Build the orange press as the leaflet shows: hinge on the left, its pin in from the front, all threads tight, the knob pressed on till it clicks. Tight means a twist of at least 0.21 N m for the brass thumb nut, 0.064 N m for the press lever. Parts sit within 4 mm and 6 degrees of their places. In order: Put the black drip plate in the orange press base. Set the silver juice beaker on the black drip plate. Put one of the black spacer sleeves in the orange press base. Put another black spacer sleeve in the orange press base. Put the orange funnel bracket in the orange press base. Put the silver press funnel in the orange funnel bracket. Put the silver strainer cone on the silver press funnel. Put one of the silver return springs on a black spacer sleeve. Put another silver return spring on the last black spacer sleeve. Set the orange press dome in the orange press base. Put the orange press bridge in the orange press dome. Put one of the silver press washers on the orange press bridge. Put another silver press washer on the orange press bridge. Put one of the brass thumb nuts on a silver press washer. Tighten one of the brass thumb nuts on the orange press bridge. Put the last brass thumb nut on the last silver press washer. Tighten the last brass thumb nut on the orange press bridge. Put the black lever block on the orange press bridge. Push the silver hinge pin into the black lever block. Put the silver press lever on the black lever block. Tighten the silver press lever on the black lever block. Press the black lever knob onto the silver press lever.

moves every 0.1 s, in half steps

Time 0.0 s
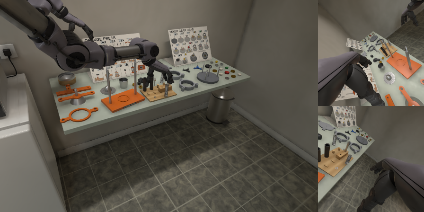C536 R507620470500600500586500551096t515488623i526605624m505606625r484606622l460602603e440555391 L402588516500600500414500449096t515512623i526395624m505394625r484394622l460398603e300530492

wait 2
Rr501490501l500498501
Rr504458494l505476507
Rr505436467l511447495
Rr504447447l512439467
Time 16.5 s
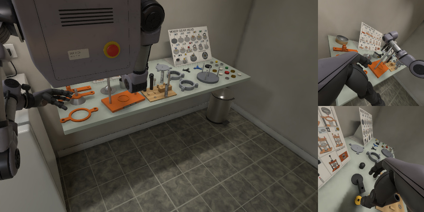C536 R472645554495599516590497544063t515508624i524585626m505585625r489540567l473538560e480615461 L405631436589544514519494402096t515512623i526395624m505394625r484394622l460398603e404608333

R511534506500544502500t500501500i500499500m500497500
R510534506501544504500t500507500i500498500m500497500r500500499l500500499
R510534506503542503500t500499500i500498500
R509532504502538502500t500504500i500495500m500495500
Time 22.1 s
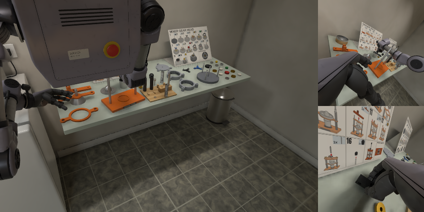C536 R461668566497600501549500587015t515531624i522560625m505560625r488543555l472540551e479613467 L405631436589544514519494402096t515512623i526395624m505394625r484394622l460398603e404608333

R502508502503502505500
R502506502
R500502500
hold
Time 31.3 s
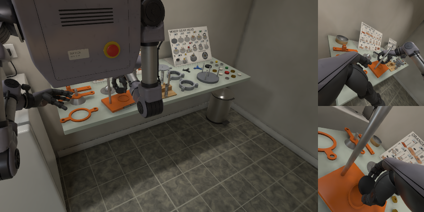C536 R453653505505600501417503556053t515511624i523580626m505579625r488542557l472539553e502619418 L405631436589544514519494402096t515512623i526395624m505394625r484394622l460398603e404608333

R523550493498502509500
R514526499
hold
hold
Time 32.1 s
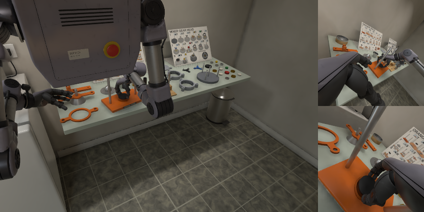C536 R457662503500600501418499557053t515511624i523580626m505579625r488542557l472539553e510617417 L405631436589544514519494402096t515512623i526395624m505394625r484394622l460398603e404608333

R500508500
R500508500
R500508500
R500506500
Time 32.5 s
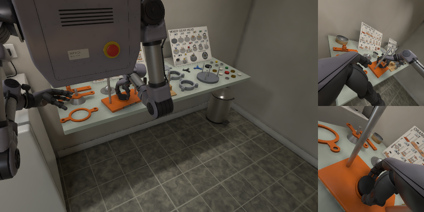C536 R457664503500600500418499557053t515511624i523580626m505579625r488542557l472539553e510617417 L405631436589544514519494402096t515512623i526395624m505394625r484394622l460398603e404608333

R500504500
hold
hold
R500500500500502500500t500504500i500498500m500498500
Rt500501500i500501500m500500501
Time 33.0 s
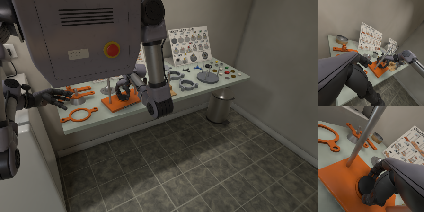C536 R457665503500600501418499557053t515511624i523580626m505579625r488542557l472539553e509617417 L405631436589544514519494402096t515512623i526395624m505394625r484394622l460398603e404608333

Rt500499500m500501500
Ri500501500m500501500
R500502500t500499500i500501500m500502500
Rt500499500i500502500m500502500
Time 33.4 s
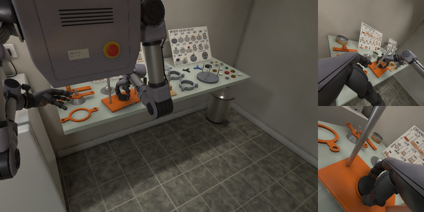C536 R457665503500600501418499558056t515510624i524581626m505579625r488542557l472539553e509617417 L405631436589544514519494402096t515512623i526395624m505394625r484394622l460398603e404608333

Rt500495500i501505500m500507500
Ri501506500m500511500r500499504l500499503
Rt500497500m500510500r500498506l500499504
Rm500503500r500498506l500499505
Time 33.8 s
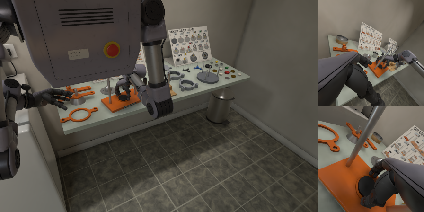C536 R457665503500600501418499558068t515505624i524587626m505589625r488541560l473539555e509617417 L405631436589544514519494402096t515512623i526395624m505394625r484394622l460398603e404608333

Rm500499500r500499505l500499504
Lr501516501l501505502
Rr500500502 Lr504544492l506528506
Rl500500501 Lr505562465l512557491
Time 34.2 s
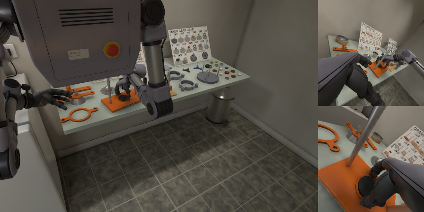C536 R457665503500600501418499558068t515505624i524587626m505588625r489540565l473538559e509617417 L405631436589544514519494402096t515512623i526395624m505394625r486412622l462406607e404608333

Rr500500501 Lr503549448l512558462
Lr501523456l506535453
Ll501508468
Lr500501493l499498487
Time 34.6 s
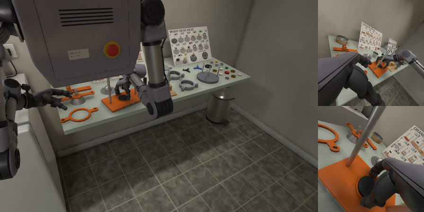C536 R457665503500600501418499558068t515505624i524587626m505588625r489540566l473538560e509617417 L405631436589544514519494402096t515512623i526395624m505394625r489460570l473463564e404608333

R500498500t500499500i500502500m500501500 Lr500500496l500500495
R500482500t500495500i501506500m500505500
R500462500 Lr500499498
R486440503496504499500m500504500
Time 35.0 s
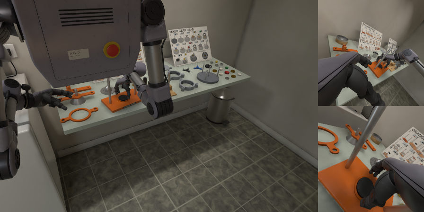C536 R457661503500600501418499558075t515502625i525592626m505592625r489540566l473538560e510617417 L405631436589544514519494402096t515512623i526395624m505394625r489460566l473463560e404608333

R467428507493506495500m500502500
R449420517489506496500
R443422529485506497500
R447428548482504502500
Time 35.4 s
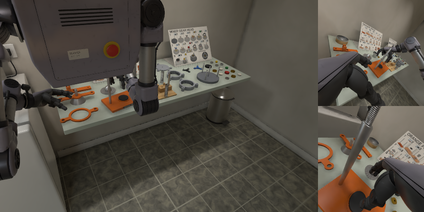C536 R449647505501600495421504561078t514500624i525593626m505594625r489540566l473538560e492620425 L405631436589544514519494402096t515512623i526395624m505394625r489460566l473463560e404608333

R453438568479502507500
R478458585478502511500
R503476596477502515500
R527496596474504520500
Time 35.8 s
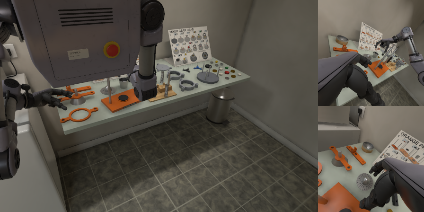C536 R442635523494597477421510561078t515500624i525593626m505594625r489540566l473538560e496618453 L405631436589544514519494402096t515512623i526395624m505394625r489460566l473463560e404608333

R542510591473508524500
R549528581473510528500
R546546572476512532500
R542562562482512531500
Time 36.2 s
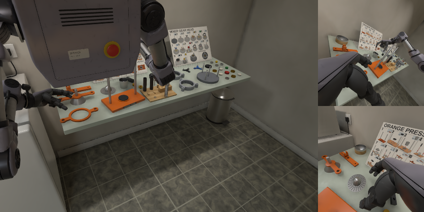C536 R450640540475588459423508563078t515500624i525593626m505594625r489540566l473538560e515608472 L405631436589544514519494402096t515512623i526395624m505394625r489460566l473463560e404608333

R539570555486514528500
R530566545489514525500
R522554534492512518500
R512532518496506509500
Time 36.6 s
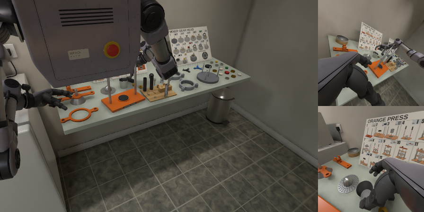C536 R456652550457577454428501569078t515500624i525593626m505594625r489540566l473538560e517604479 L405631436589544514519494402096t515512623i526395624m505394625r489460566l473463560e404608333

R503514505
hold
R500502498502502500500
hold
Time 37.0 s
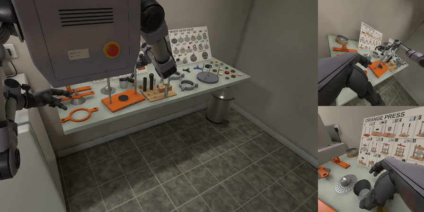C536 R456654550455577454429500570078t515500624i525593626m505594625r489540566l473538560e516604479 L405631436589544514519494402096t515512623i526395624m505394625r489460566l473463560e404608333

R502500500
hold
hold
R490516492t500502500i500499500m500497500
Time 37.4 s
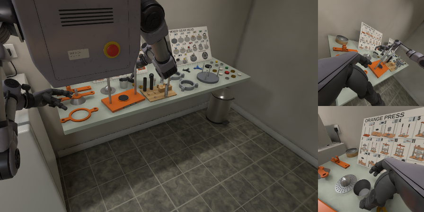C536 R456654550455577455429500570078t515500624i525593626m505594625r489540566l473538560e517604479 L405631436589544514519494402096t515512623i526395624m505394625r489460566l473463560e404608333

R482530483t500505500i500496500m500495500
R482534482m500495500
R484530483t500505500i500496500m500495500
R487522488t500504500i500496500m500495500
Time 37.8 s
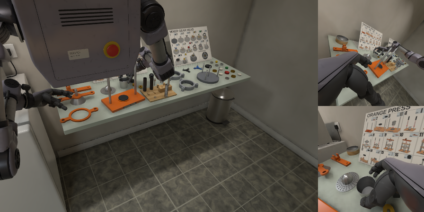C536 R453660547455577454429500570069t515505624i524589626m505589625r489540566l473538560e513606477 L405631436589544514519494402096t515512623i526395624m505394625r489460566l473463560e404608333

R490516490t500504500i500496500m500495500
Rt500504500i500496500m500495500
Rt500504500i500496500m500495500
Rt500504500i500496500m500495500
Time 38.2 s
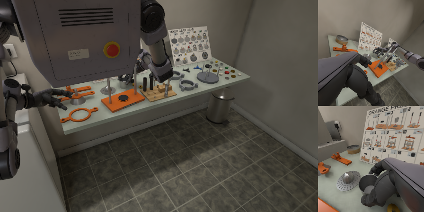C536 R451662546455577454429500570060t515509624i524585626m505583625r489540566l473538560e512607476 L405631436589544514519494402096t515512623i526395624m505394625r489460566l473463560e404608333

R500500500t500504500i500496500m500495500
Rt500504500i500495500m500495500
Rt500504500i500495500m500495500
Rt500499500i500495500m500501500
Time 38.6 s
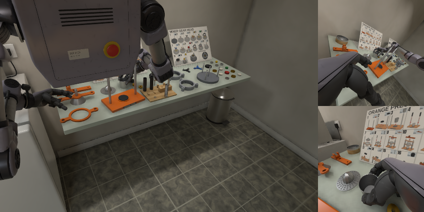C536 R452662546455577455429500570052t515512624i523579626m505578626r489540566l473538560e512607476 L405631436589544514519494402096t515512623i526395624m505394625r489460566l473463560e404608333

Ri500495500m500501500
Rt501503500i500499500m500498500
Rt501509499i500498499m500495499r500500498l500500499
Rt501514499i500496499m500493499r500500497l500500497
hold
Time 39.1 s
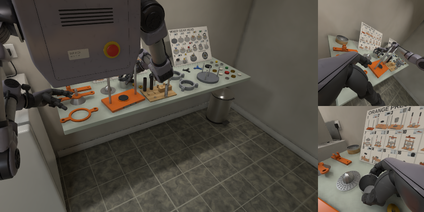C536 R451662546455577454429500570050t515513624i523578625m505577625r489540564l473538559e512607476 L405631436589544514519494402096t515512623i526395624m505394625r489460566l473463560e404608333

R500496500t500513499i500494500m500493499r500500497
R502482502r500500497l500500498
R508464507500504500500m500493498l500500498
R523446522500516500500t501512499r500500497l500500498
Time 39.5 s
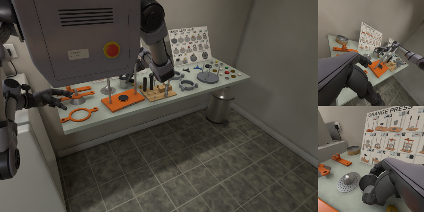C536 R452659546454577455430500571049t514513624i523577626m505577626r489540561l473538556e514607475 L405631436589544514519494402096t515512623i526395624m505394625r489460566l473463560e404608333

R541438536498528500500l500500498
R556432549500532500500r500501497l500501498
R561434554500532500500
R563434556500532502500t502513499r500501498l500501498
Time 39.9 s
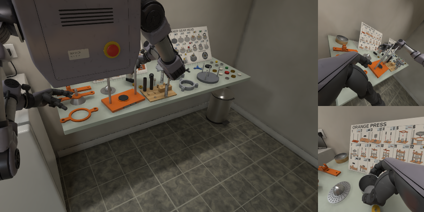C536 R462645556446577466447501585049t514513624i523577626m505577625r488541558l473539553e528601475 L405631436589544514519494402096t515512623i526395624m505394625r489460566l473463560e404608333

R566432557500534502500
R566432557500534500500
R559438553500530500500r500501499l500501499
R549446545500526500500
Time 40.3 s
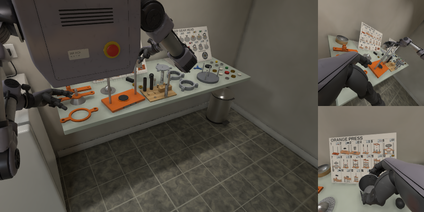C536 R476631569439577480469500595049t515513625i523577626m505577625r488541557l472539552e540592478 L405631436589544514519494402096t515512623i526395624m505394625r489460566l473463560e404608333

R538462533500520500500
R520480516
R507494505
hold
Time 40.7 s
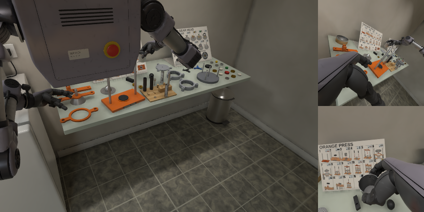C536 R481625573438577485477500597049t515513625i523577626m505577625r488542556l472540551e543588479 L405631436589544514519494402096t515512623i526395624m505394625r489460566l473463560e404608333

hold
B499501499
B494506494
B486515486
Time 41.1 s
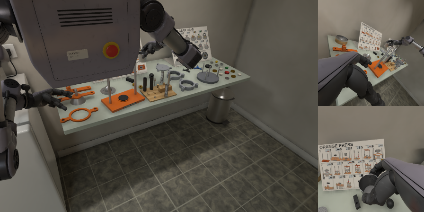C536 R482625571437577486478500598049t515513625i523577626m505577625r488542556l472540551e544588477 L405631435589544513517494402096t515512623i526395624m505394625r489460566l473463560e403608332

R499502496 B476525477
B467533469
B461540463
B458544460
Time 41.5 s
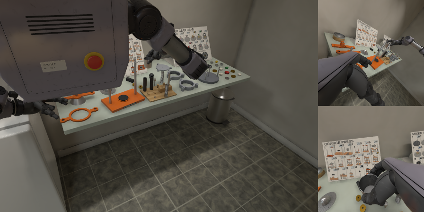C536 R493625547436577492488500599049t515513625i523577626m505577625r488542556l472540551e545588451 L403632418590544504508494401096t515512623i526395624m505394625r489460566l473463560e393608318

B458545459
B459544459
B462540462
B467534468
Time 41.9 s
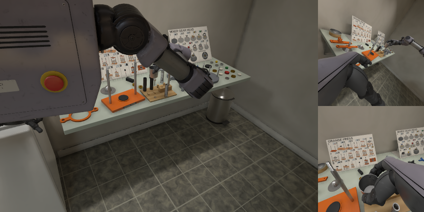C536 R503626516436577500500500600049t515513625i523577626m505577625r488542556l472540551e543588414 L398632399590544494496494400096t515512623i526395624m505394625r489460566l473463560e376608301

B475526476
Rt500512499r500501500 B483517484
B493507493
hold
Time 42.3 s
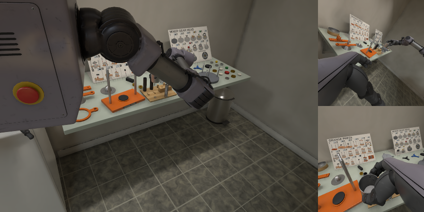C536 R505626505436577502504500600049t514513625i523577626m505577625r488543556l472540551e541588398 L396632393589544490492494401096t515512623i526395624m505394625r489460566l473463560e367608294

hold
hold
hold
hold
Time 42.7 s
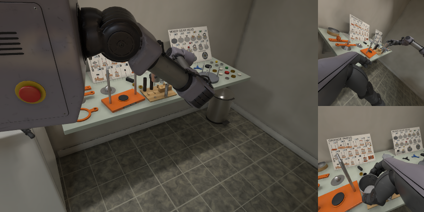C536 R505625506436577502504500600049t514513625i523577626m505577625r488543556l472540551e541588399 L396631394589544490492494401096t515512623i526395624m505394625r489460566l473463560e368608294

hold
R475514495500508500500
R448532487500516500500
R425544478500522500500
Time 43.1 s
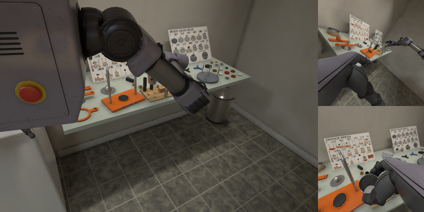C536 R498630505436577507511501599049t514513625i523577626m505577625r488543556l472540551e537593396 L396631394589544490492494401096t515512623i526395624m505394625r489460566l473463560e368608294

R418546477500526500500
R415546477502530499500t502513499i500495499
R414548473503530501500
R413548476501530502500
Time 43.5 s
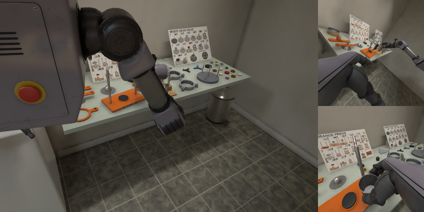C536 R481640500439576521533500595049t515513625i523577625m505577625r488543556l472540551e517610386 L396631394589544490492494401096t515512623i526395624m505394625r489460566l473463560e368608294

R412550483500530500500
R416546499499530498500
R418544511499528498500
R431536518500524500500
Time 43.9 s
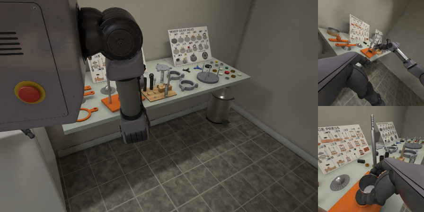C536 R463650500445577533552500585049t515513625i523577625m505577625r488543556l472540551e487619381 L396631394589544490492494401096t515512623i526395624m505394625r489460566l473463560e368608294

R449526520500518500500
R475514513
hold
hold
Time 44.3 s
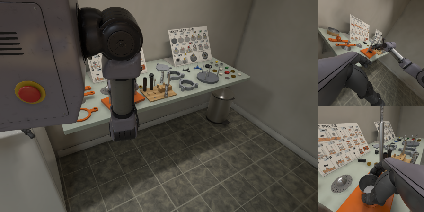C536 R458652502447577536557500582049t515513625i523577625m505577625r488543556l472540551e477619383 L396631394589544490492494401096t515512623i526395624m505394625r489460566l473463560e368608294

R500498500
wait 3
R501498502
hold
hold
R500500500
hold
R500502500
R500506500499500498500
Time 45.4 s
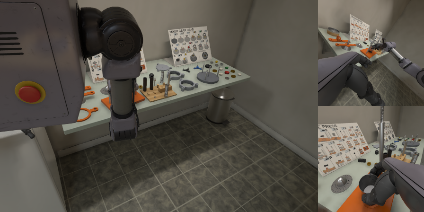C536 R458652503447577536557500582049t515513625i523577625m505577625r488543556l472540551e477619383 L396631394589544490492494401096t515512623i526395624m505394625r489460566l473463560e368608294

R499510503497502499500
R499512503
R498512501497500499500
R500510500
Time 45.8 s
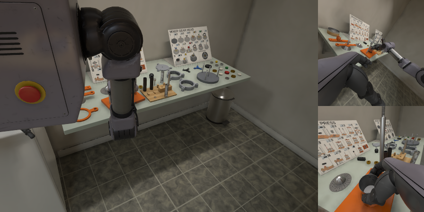C536 R458655503448578535557502582049t515513625i523577625m505577625r488543556l472540551e476619384 L396631394589544490492494401096t515512623i526395624m505394625r489460566l473463560e368608294

R498508501
hold
hold
hold
R502500499498500501500t500511498m500495499
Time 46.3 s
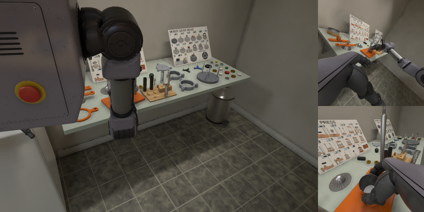C536 R458656503448578535557502582049t515513625i523577625m505577625r488543556l472540551e476619384 L396631394589544490492494401096t515512623i526395624m505394625r489460566l473463560e368608294

R500502500t500505500i500498500m500498500
R500502500498502501500t500499500i500501500m500499500
Rm500501500
Ri500501500
Rt500499500i500501500m500501500
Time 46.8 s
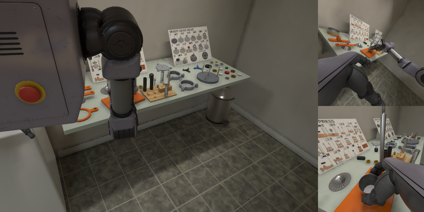C536 R458656503448578534558503582053t515511625i523579625m505579625r488543556l472540551e476619385 L396631394589544490492494401096t515512623i526395624m505394625r489460566l473463560e368608294

Rt500498500i500502500m500502500
Rt500494500i501506500m500507500r500499501l500499501
Rt500495500i501507500m500507500r500499505l500499504
Rt500498500r500497507l501498505
Rr500498507l500498505
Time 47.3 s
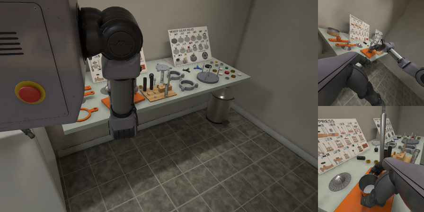C536 R458656503448578534558503582064t515506625i524585625m505585625r488542559l473539554e476619385 L396631394589544490492494401096t515512623i526395624m505394625r489460566l473463560e368608294

Rr500499505l500499504 E492500
Rt500501500r500500503l500500503 E470500
Rr500500502 E438500
E404501
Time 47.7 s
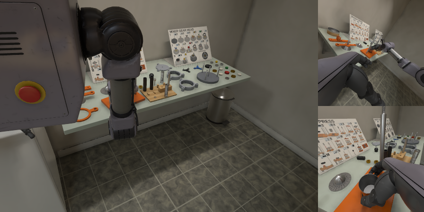C536 R458656503448578534558503582064t515507625i524586625m505586625r489540565l473538559e476619385 L396631394589544490492494401096t515512623i526395624m505394625r489460566l473463560e368608294

Rl500500501 E378501
E367501
E371501
E390501
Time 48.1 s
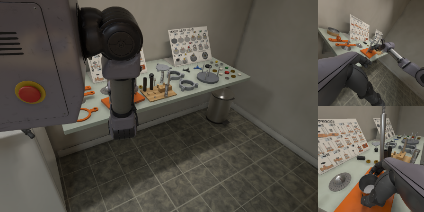C536 R458656503448578534558503582064t515507625i524586625m505586625r489540566l473538560e476619385 L396631394589544490492494401096t515512623i526395624m505394625r489460566l473463560e368608294

E421501
hold
hold
hold
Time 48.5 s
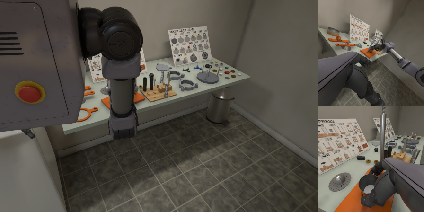C536 R458656503448578534558503582064t515507625i524586625m505586625r489540566l473538560e476619385 L396631394589544490492494401096t515512623i526395624m505394625r489460566l473463560e368608294

hold
hold
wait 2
R512482492t500502500i500497500m500497500
R527464484t500506500i500495500m500495500
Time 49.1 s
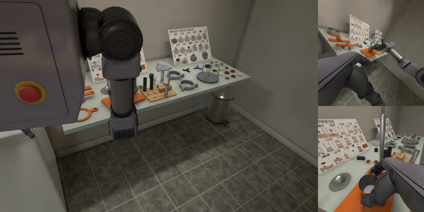C536 R459654503448578535558503582063t515507625i524585625m505585625r489540566l473538560e477619384 L396631394589544490492494401096t515512623i526395624m505394625r489460566l473463560e368608294

R546460482500498500500t500504500m500495500
R561462486500496500500t500504500i500495500m500495500
R582468504502494500500t500504500i500495500m500496500
R595476527502494500500
